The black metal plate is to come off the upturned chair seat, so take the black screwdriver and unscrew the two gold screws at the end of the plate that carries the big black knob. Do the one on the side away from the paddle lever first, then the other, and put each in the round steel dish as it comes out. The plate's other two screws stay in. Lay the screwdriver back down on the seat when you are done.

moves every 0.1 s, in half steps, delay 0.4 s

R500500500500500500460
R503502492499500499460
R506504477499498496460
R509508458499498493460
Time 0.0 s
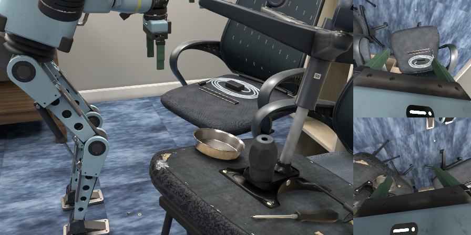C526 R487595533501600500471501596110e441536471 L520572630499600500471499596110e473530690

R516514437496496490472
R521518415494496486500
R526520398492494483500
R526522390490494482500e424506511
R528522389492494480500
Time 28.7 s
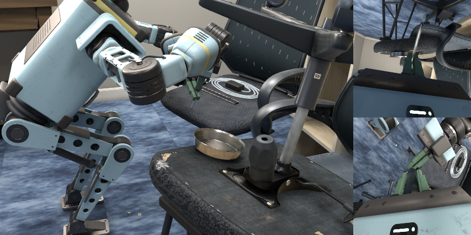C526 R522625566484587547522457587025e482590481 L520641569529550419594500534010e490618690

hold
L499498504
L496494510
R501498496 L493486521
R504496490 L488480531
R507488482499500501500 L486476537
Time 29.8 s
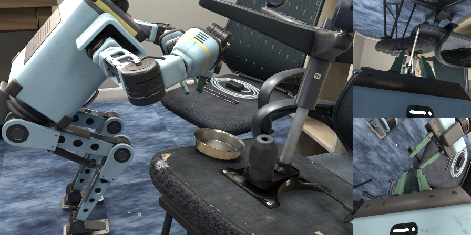C526 R524624562484587546522457588025e481591481 L517636576529550419594500534040e488616699

R513438431460526511500
R508456451472520505500 L500500500
R505470465480516503500
R505472470482514501500
R504472473482512501500
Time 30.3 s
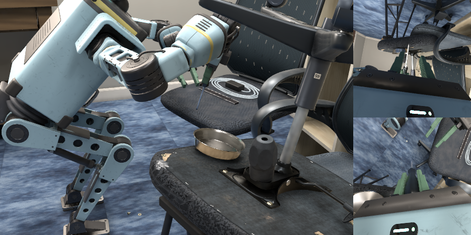C526 R528610545482594527540482590025e484584483 L516633581529550419594500534040e488615702

R503474472484514501500e494472503
R496476470486518497500e480470497
R492472469489520491500e469474491
R490472470490518490500e466474491
R487476476494518491500e468484490
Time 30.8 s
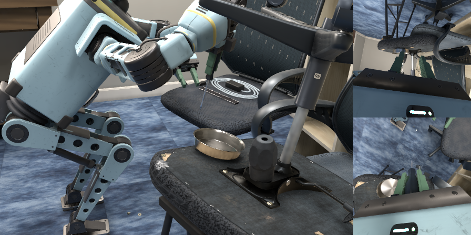C526 R529602536482598512553499585025e484579484 L516633581529550419594500534040e488615702

R485484484499516490500e473506487
R485490487503514489500e475518486
R485490490504514487500e475520486
R483490491504514487500e476520487
R485490490503512489500e477518488
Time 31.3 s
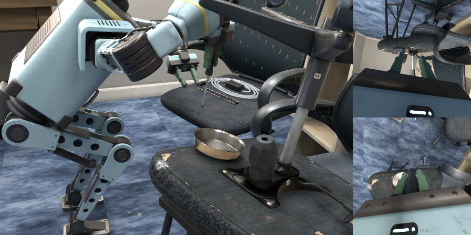C526 R526595528491599507567501574025e476575481 L516633581529550419594500534040e488615702

R486492491504510490500e479518490
R486492494504510490500e476516490
R486492494504510490500e472506491
R487492493504510490500e460494491
R486494491506510492500e456490493
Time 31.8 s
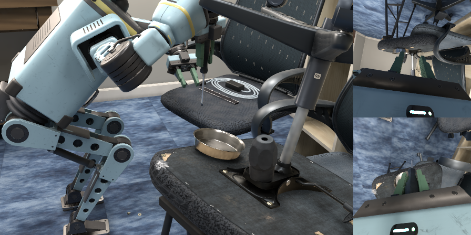C526 R522593525503599511575491565025e470581478 L516633581529550419594500534040e488615702

R485494493506510492500
R485492490506512489500
R478490472509522483500
R469490446513534476500
R471492419513544476500
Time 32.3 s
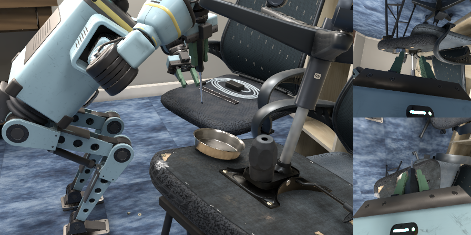C526 R518591524513598515580481557025e460580476 L516633581529550419594500534040e488615702

R477498399510548479500
R484502384509550480500e407530516
R487504373507552482500e431544512
R488504368510552482500e443538514
R490506370511550480500e449528517
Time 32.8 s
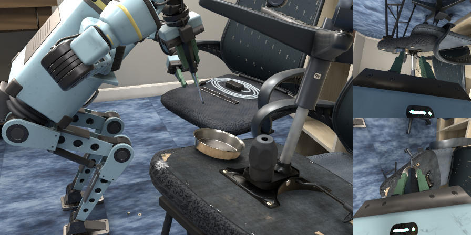C526 R512589509535592516587461529025e428580477 L516633581529550419594500534040e488615702

R488504368513550479500e459526515
R490504370514548480500e472524511
R495504384516546485500e490514504
R504506404520542492500
R515510432521538504500
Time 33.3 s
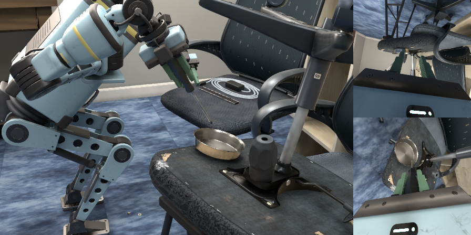C526 R508591475556583504582445483025e412589481 L516633581529550419594500534040e488615702

R527514462522534517500
R537516489524530530500
R542516506524528536500
R547518513522530540500
R545518515521530541500e595450491
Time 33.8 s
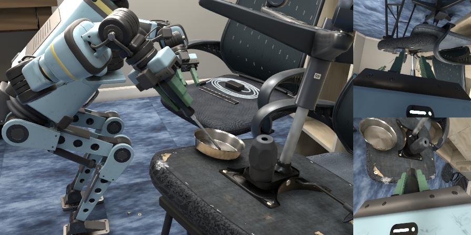C526 R508593450562578495565445447025e413590481 L516633581529550419594500534040e488615702

R545518515518530541500
R542516515515530541500
R538516513512528538500
R532512510508524531500
R523508506505516523500
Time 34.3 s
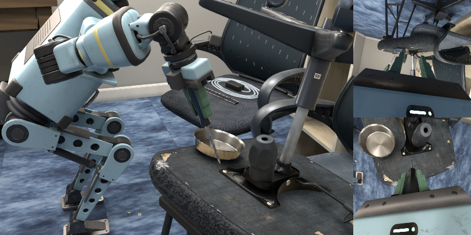C526 R520599451528596501556484419025e440573477 L516633581529550419594500534040e488615702

R513506504503510514500e538494507
R506502503501506507500e517490506
R501498501
hold
hold
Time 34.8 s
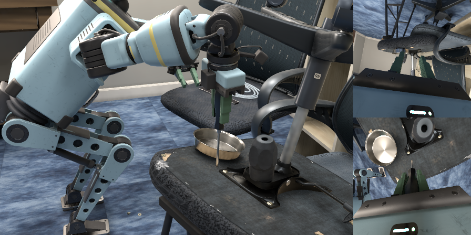C526 R528602453500600508538507408025e462572478 L516633581529550419594500534040e488615702

R503500500
R504500501499502501500e501490504
R506502503499506501500e500482506
R506500506499508501500e503482506
R508502506499508501500e506486506
R510502507497508503500e506488506
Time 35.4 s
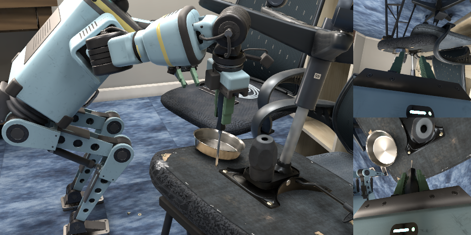C526 R529602454499600508536508407025e462572478 L516633581529550419594500534040e488615702

R508502506497510503500e507486507
R508502506499510501500e507486507
R508504506499510501500e507486507
R508502506497510503500e510484507
R507502507499508504500e511484509
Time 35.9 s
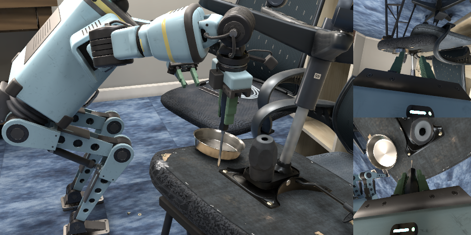C526 R531603455497600506529507405025e464567480 L516633581529550419594500534040e488615702

R510502507499508501500e510486507
R510502507499510501500e508486509
R508502506497510503500e511484509
R508502506497510503500e513484510
R508502506497508503500e513486510
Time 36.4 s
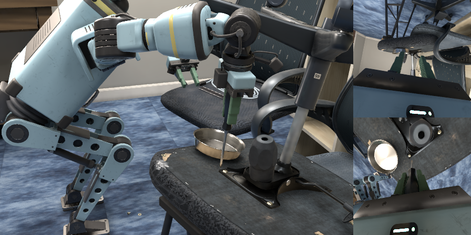C526 R533604457494600505520506402025e466563482 L516633581529550419594500534040e488615702

R508502506500508503500e513492507
R508502506499508501500e511494506
R508504506497510503500e511492509
R508502509497508503500e511490509
R506500506499506501500e511486509
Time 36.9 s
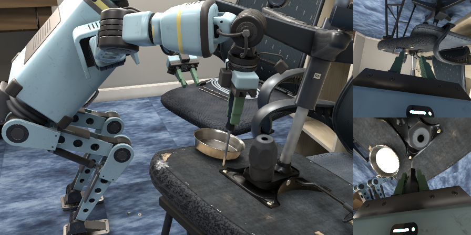C526 R536605458492600503512504401025e469560485 L516633581529550419594500534040e488615702

R503500503500504500500e508486509
hold
hold
hold
R503502500499504501500
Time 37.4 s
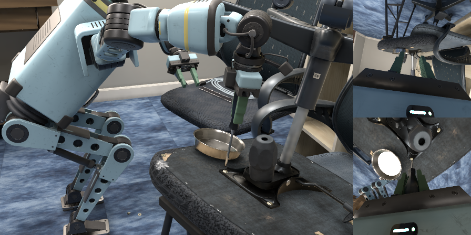C526 R538605460490600502505503400025e471557487 L516633581529550419594500534040e488615702

R507506499499506501500
R506508500
R499508501
R496506501
R500502500
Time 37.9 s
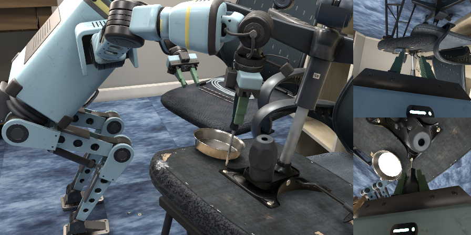C526 R539606460490599502501502400025e473556488 L516633581529550419594500534040e488615702

hold
hold
hold
R499504501
R496508501
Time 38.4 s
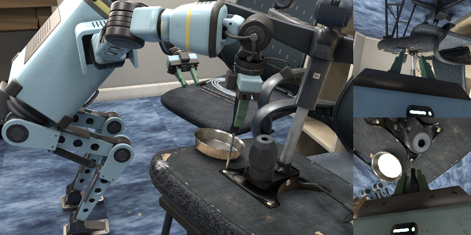C526 R539607460490599502501502400025e473557487 L516633581529550419594500534040e488615702

R496510501
R496510501
R500500500
hold
hold
hold
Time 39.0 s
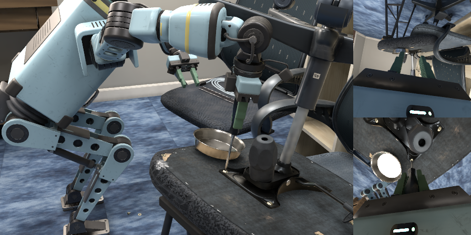C526 R538609460490600502501502400025e471557487 L516633581529550419594500534040e488615702

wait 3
R499506499
R497512500
R497520500
R499526499
R499530499
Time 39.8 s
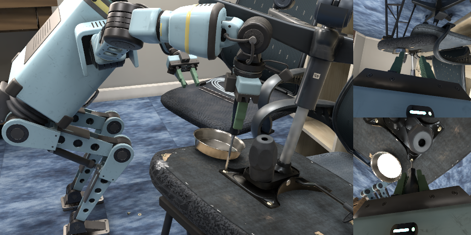C526 R538609460490600502501502400025e472557487 L516633581529550419594500534040e488615702

R497532497
hold
hold
hold
R499542499
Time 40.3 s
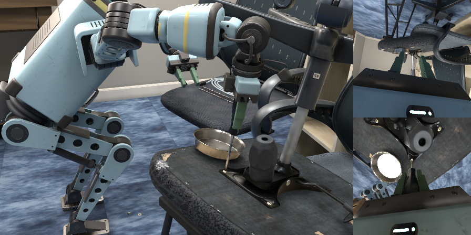C526 R538609460491600502501502400025e471557486 L516633581529550418594500534040e488615702

R497550497
R497552497
R499552496501496504500
R500552497504470504500
R500554497508438503500
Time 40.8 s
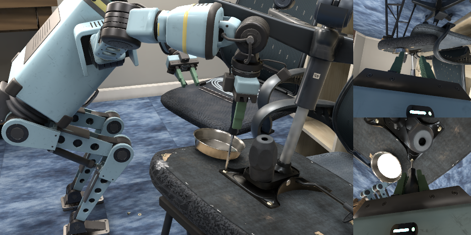C526 R538609461492600501501501400026e470558486 L515633582529550418594500534040e488615702

R500552497511408503500
R500552500513394502500
R501552499508426503500
R500552497506466503500
hold
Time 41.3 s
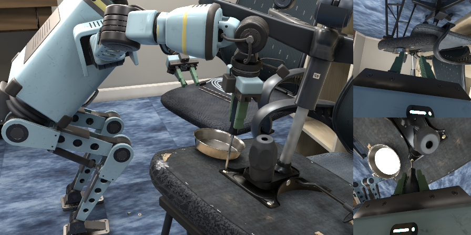C526 R538609461492600501539504408026e470560485 L515633582529550418594500534040e488615702

R500552497
R501552499503486506500
R501554499504462504500
R499554499508438503500
R499554499510428502500
